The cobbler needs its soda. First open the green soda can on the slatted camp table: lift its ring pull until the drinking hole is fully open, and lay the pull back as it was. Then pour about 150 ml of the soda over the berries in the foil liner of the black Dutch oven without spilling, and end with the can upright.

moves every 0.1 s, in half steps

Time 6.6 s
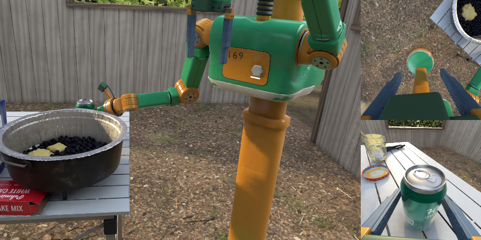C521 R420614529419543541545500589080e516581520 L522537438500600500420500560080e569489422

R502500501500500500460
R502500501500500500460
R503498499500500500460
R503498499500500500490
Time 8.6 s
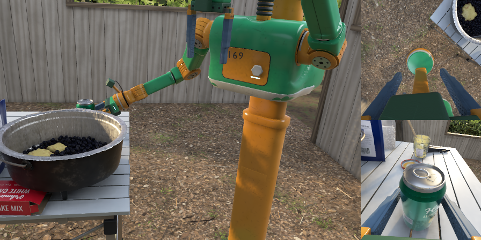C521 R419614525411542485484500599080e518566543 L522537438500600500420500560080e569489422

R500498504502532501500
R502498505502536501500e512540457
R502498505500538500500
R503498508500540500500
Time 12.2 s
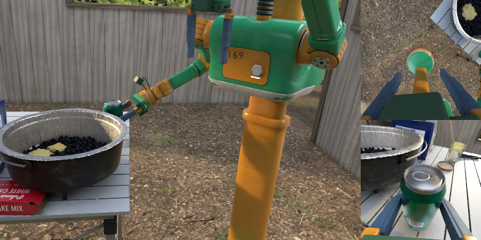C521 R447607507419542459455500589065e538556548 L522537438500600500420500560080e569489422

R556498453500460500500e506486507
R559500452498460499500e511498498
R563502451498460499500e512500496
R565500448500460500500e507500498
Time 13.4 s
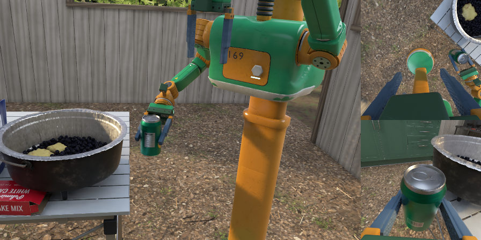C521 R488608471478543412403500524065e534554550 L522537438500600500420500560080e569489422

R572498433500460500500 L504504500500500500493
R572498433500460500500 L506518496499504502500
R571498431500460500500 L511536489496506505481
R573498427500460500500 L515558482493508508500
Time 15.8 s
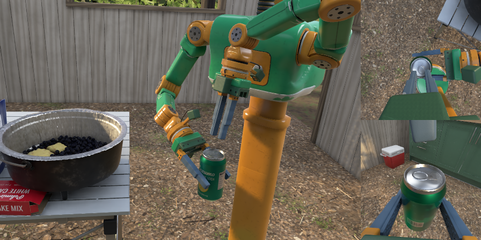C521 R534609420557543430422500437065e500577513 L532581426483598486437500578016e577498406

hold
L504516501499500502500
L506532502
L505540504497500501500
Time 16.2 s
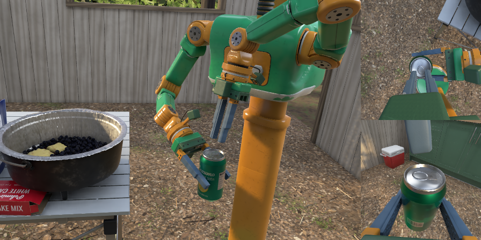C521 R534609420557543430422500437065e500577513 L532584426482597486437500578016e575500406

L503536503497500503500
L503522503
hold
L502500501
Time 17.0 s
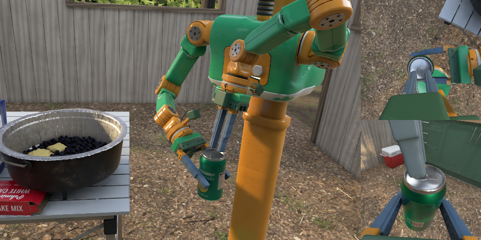C521 R533609420557543430422500437065e500577513 L532590426481597484437500578016e572502406

L501518498
L502514501
R502498501498500499500 L504508501
hold
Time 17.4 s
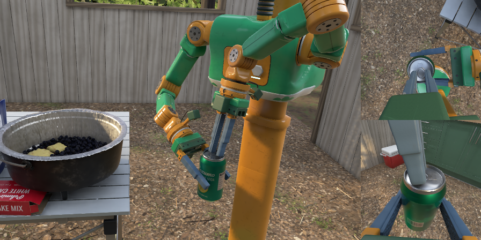C521 R534609420557543430422500437065e500577513 L532592425482597485437500578016e571504405

R501496503
L502502501
L502502501500500500497
Le499496502
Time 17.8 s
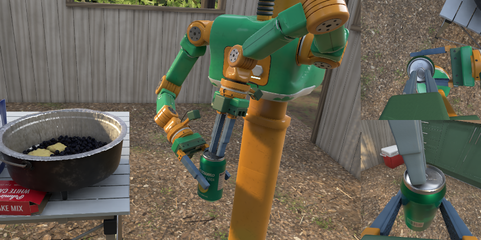C521 R534609420557543430422500437065e500577513 L532592426482597485437500578016e571504405

hold
L502502501500500500497
hold
hold
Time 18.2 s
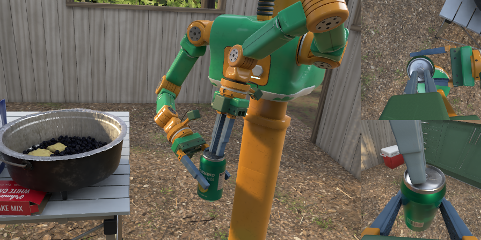C521 R533609420557543430422500437065e500577513 L532592426482597485437500578013e571504406

hold
hold
L504504501500500500494
L502502501500500500494
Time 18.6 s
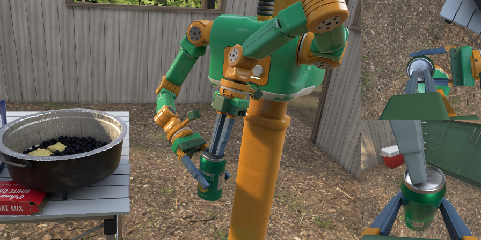C521 R533609420557543430422500437065e500577513 L532592426482597485437500577012e571504406

L503498499504500495494
L501492498509500488500
L501490498513502483500
L499492497513502482500
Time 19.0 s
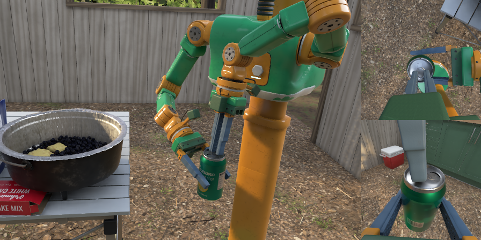C521 R533609420557542429422500437065e500577513 L532591425489599491437500577012e572504405

L499492497515500482500
L496492499515500482500
L498494499516500480495
L498496499512500485500
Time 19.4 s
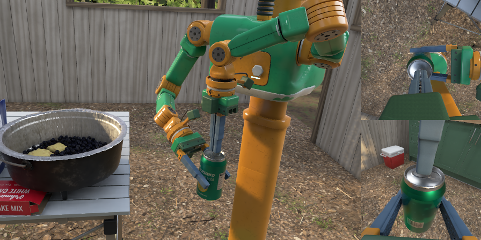C521 R533609420557542430422500437065e500577513 L531590425504600503437500578000e570509403

L500498500505500493500
L502500501
hold
R503498503503500497500 L502498501499500504510
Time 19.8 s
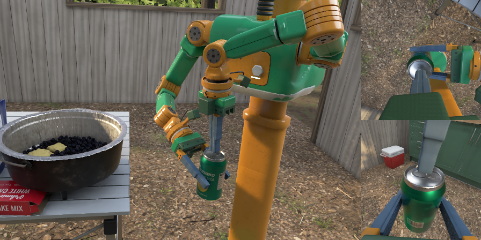C521 R533609420557542430422500437065e500577513 L531590425507600505437500578000e570510403

R507498505508500490500 L502492501492500510507
R512498509513500482500 L500488500487500517500
R515496512519500477500 L500490500484500520500
R518494515523500474500 L501494498484500520510
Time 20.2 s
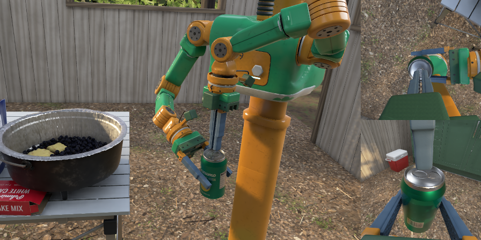C521 R535608422562542434423515438065e500577512 L531588424497600497437500578004e572506404

R518494513523500472500 L501498498484500520500
R515494512521500472500 L501498498484500520505
R514494509520500475500 L500496500486500520500
R510494508515500482500 L500496500487500517500
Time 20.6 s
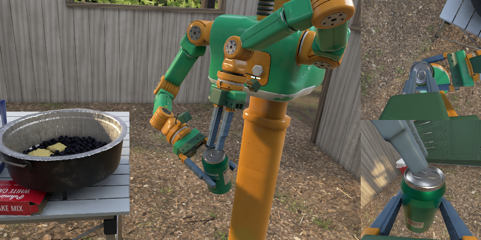C521 R538607424569539440428537441065e499577511 L531587424485598487437500578018e573501406

R507496505 L502496501492500510500
hold
L501500503
hold
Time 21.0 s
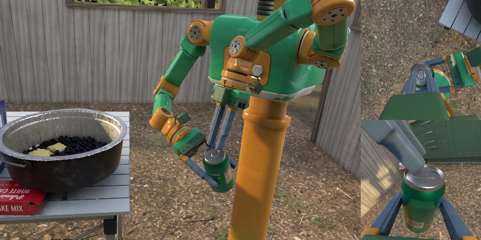C521 R539607425571538442430543443065e499577510 L531587424479596482437500578018e573500407

L504504501504502501500
L506514500509502505500
L508520501512502509500
R502498501501500498500 L509520504e509512488
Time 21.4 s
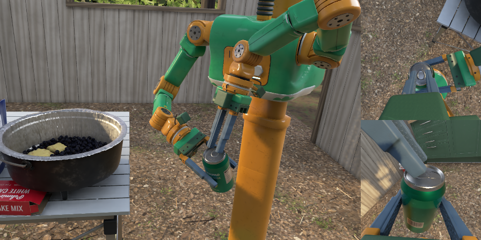C521 R539607425571538441430543443065e499577510 L531589424476596486438496578018e576502404

L509516505e496506499
hold
hold
R500496500 L503504503
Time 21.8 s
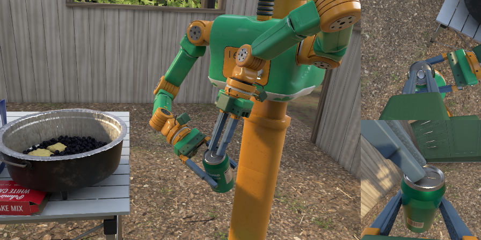C521 R539607425572538442430544443065e499577510 L532591424474596488438493578018e576503404

hold
L504504501501500498497
hold
L503504503501500498497
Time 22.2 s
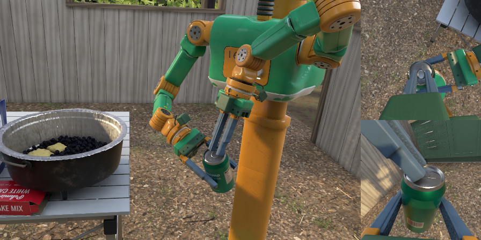C521 R539607425572538442430544443065e499577510 L532591424474596488438493578016e576503404

hold
L503504503500500500497
hold
L504504501500500500497
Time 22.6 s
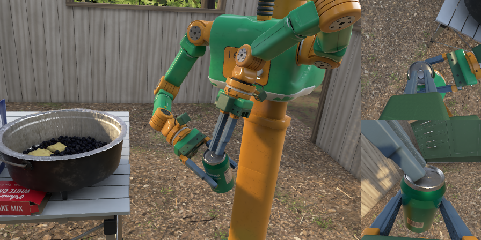C521 R539607425572538442430544443065e499577510 L532591425474596488438493578013e575503404

hold
hold
hold
L504504501501500498494
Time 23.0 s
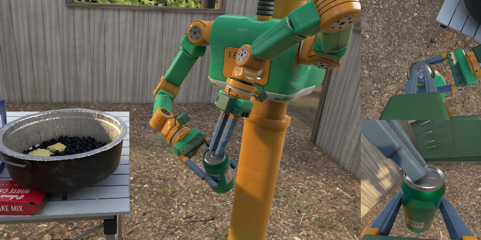C521 R539607425572538442430544443065e499577510 L532591424474596488438493578013e576503404

L504502501501500496494
L503500499506502489494
L500496496513502482500
L498494495518502475500
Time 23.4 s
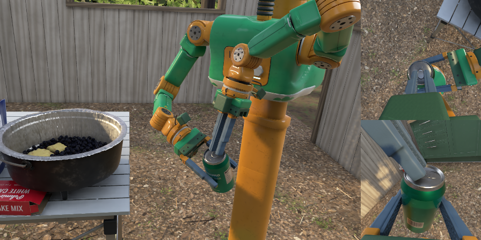C521 R539607425571538441430544444065e499577510 L532591424481598493438493578012e576503403

L496494494521502472500
L493496495523504472500
L493496495523504472500
L493496495521502472500
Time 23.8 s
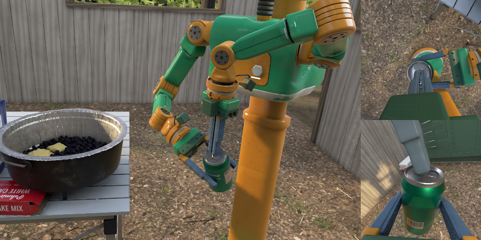C521 R539607425572538442430544443065e499577510 L530590423502599510438493578002e573510402

L496498499521502474495
L497500501513502483500
hold
hold
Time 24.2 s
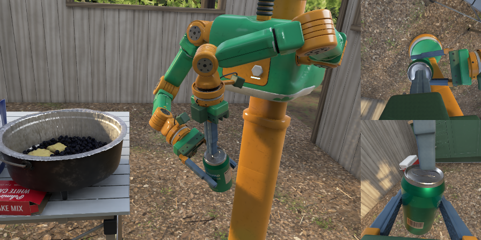C521 R539607425572538442430544443065e499577510 L529590422515597521438493578000e567515403

L506500500491498512507
L506498500484496524509
L508498501482494532500
L508496501482494532504
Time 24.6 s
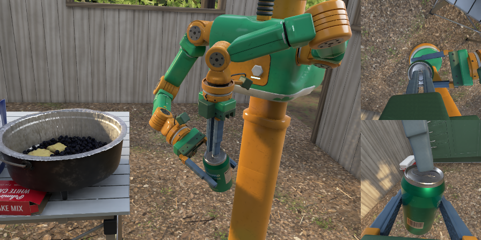C521 R539607425572538442431544443065e499577510 L530589422504599513438492578008e573510401

L508496501482496532500
L508496501480496529504
L510496502482494530500
L509496504483494528500e515472510
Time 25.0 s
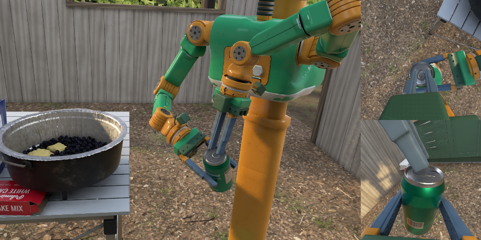C521 R539607425572538442431544443065e499577510 L532589422479598497437489577016e580503402

L505496504491498518500e507480509
hold
hold
hold
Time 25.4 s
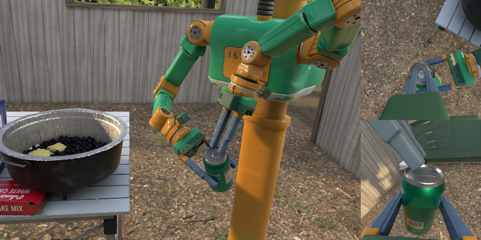C521 R539607425572538442430544443065e499577510 L532588423472596493437487576016e581500403

L505508504502498501500
L507516509504498501500
L507518509
L506514507
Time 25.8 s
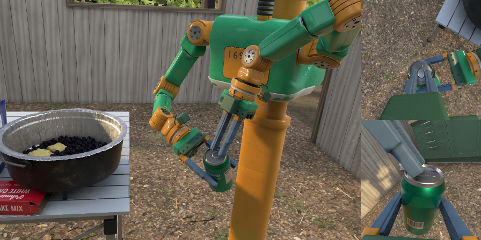C521 R539607425572538442430544443065e499577510 L533591424471596494436485576016e580502402

L504508506
hold
hold
hold
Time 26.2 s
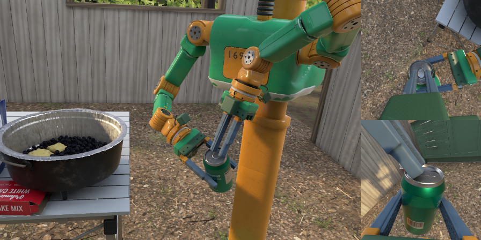C521 R539608425572538442431544443065e499577511 L533591424471596494436486576016e580503402

L503504503501500498497
hold
hold
L503504503502500501497
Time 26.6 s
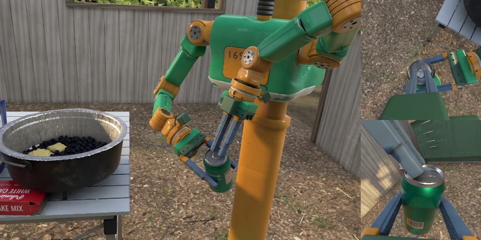C521 R539608425572538442431544443065e499577510 L533591424472596494436486576014e580503402

hold
L504504501500500500497
hold
L504504501501500498500
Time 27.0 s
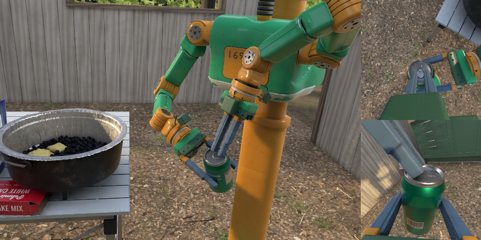C521 R539608425572538442430544443065e499577510 L533591424471595494436485576013e580503402

hold
hold
L503504503500500500494
L503504503500500500494
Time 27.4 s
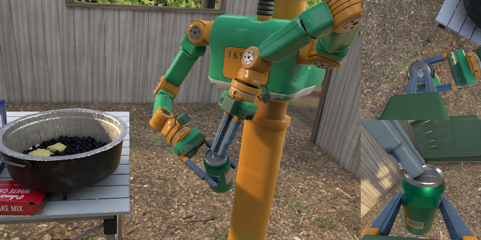C521 R539608425572538442430544443065e499577510 L533591424471596494436485576012e580503402

L503504503501500498494
hold
hold
L503502499509504486500
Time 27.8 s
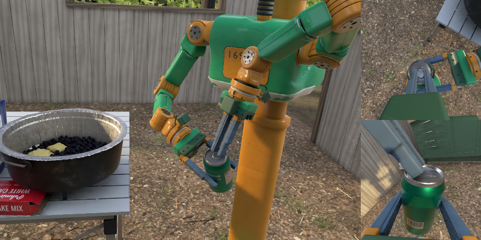C521 R539608425572538442430544443065e499577511 L533591424472596494436486575012e580503402

L501496498519506477500
L498496499515504482500
hold
hold
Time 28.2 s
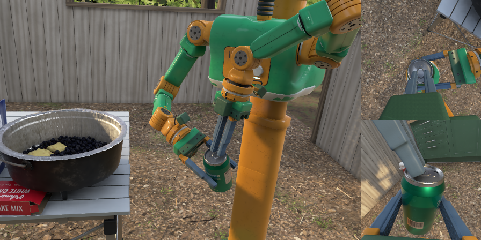C521 R539607425571538441430544444065e499577510 L532591424483598504436486575012e579503402

hold
L502498501
hold
L500500500507502494500
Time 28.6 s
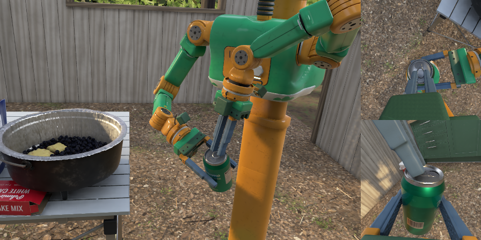C521 R539607425572538442430544444065e499577510 L533590424483598503436486575012e579503402

L499500497515504482500
L498498499518504481500
hold
L501500503
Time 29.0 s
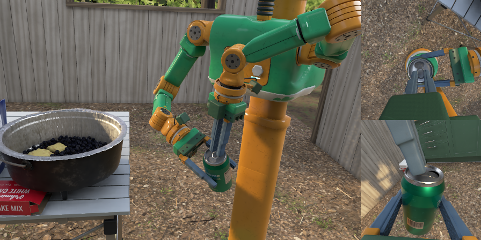C521 R538607425572538441430544444065e499577510 L532590423494599513436486575012e578508400

hold
hold
hold
L499500497511504487500
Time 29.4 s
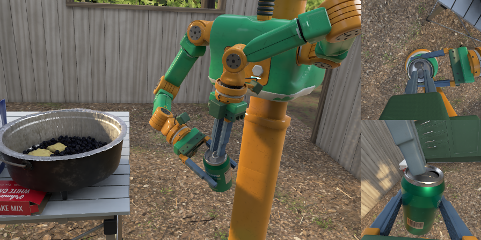C521 R539607425572538442430544444065e499577510 L532590424493599513436486575012e578507400

L498500499519506477500
L498500499515504482500
L499500502
L501498503
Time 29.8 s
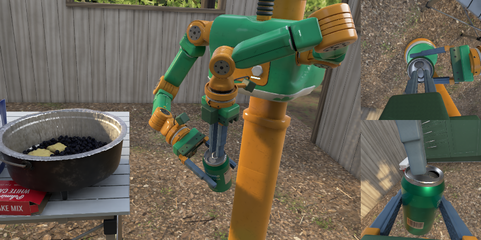C521 R538607425572538442430545444065e499577510 L532591423506597523436486576012e574512400

hold
L500498500502500501500
L499500497511502489500
L498500499519504479500
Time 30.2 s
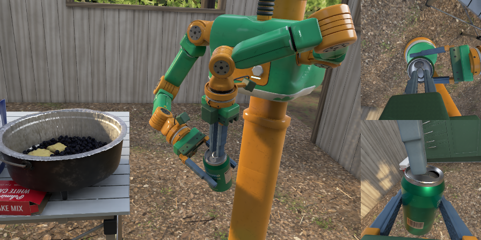C521 R539607425572538442430544444065e499577510 L532590423508596525436486576003e573514400

L499500502515504484495
hold
hold
hold
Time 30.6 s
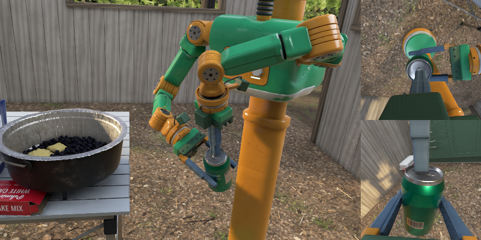C521 R539607425572538442431544443065e499577510 L532590423516594531437485576000e570517401

L506500500500500504516
L509502499503498508500
L508506501
L507510505
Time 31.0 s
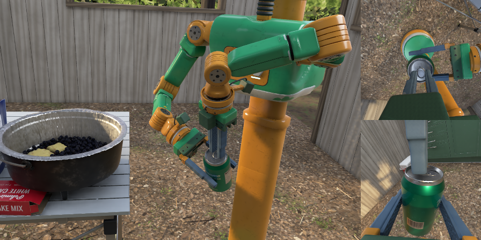C521 R539607425572538442431544443065e499577510 L533591423512594533437482575016e573517399

L506510507
L505510508499500502500
L504508506
hold
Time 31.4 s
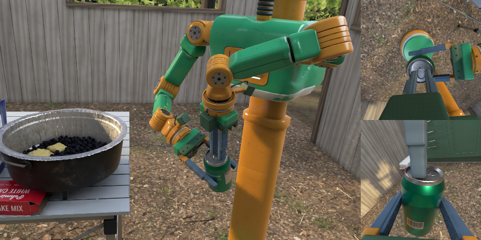C521 R539607425572538442430544443065e499577511 L533592424511594532437482575016e573517399

hold
L505506504500500500497
hold
hold
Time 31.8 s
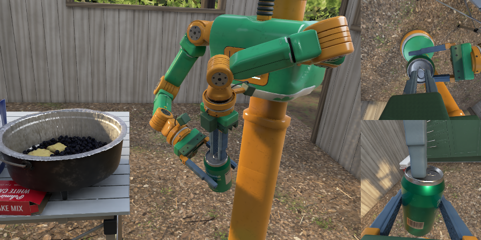C521 R539608425572538442430544443065e499577511 L533592424511594533437481575015e573517399

L503504503501500498497
hold
L503506503500500500497
hold
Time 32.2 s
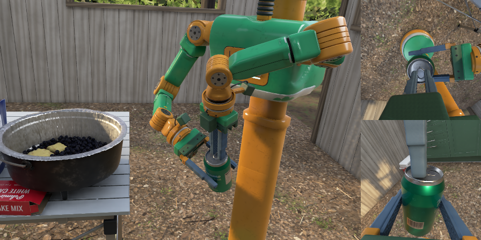C521 R539608425572538442430544443065e499577511 L533592424512594533436482575014e573518399

hold
L505504504497494497496
L505504504496488494500
L503506503498490495505
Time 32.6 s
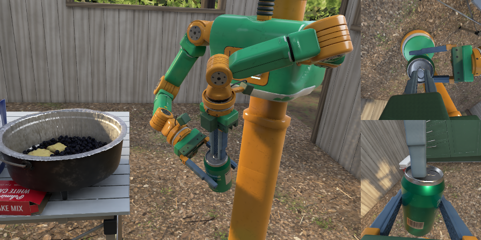C521 R539608425572538442430544443065e499577511 L533592424512594532433484572013e573517399

L503506503
L503506503500500500505
hold
L503504503499500502492
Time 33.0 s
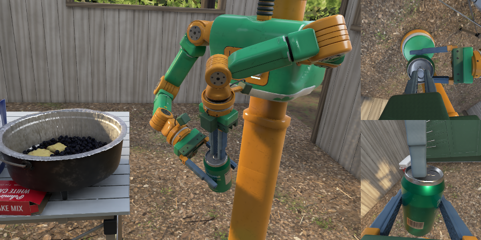C521 R539608425571538442430544444065e499577511 L533592424512594532431485571012e572517399

L502498501494500504500
L501494498489498511500
L500492496482498519500
L500490496481498521500
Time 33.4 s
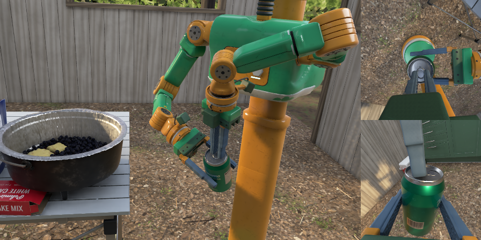C521 R539607425571538441430544444065e499577510 L533591423505597525430486570012e575513399

L501492498488500515500
hold
hold
L500498500500500500500
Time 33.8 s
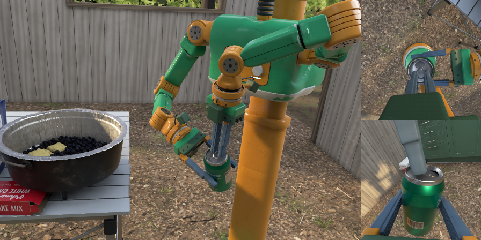C521 R539607425571538441430544444065e499577510 L533591423499598519431485571011e577511399

L502496501
hold
hold
L501494498
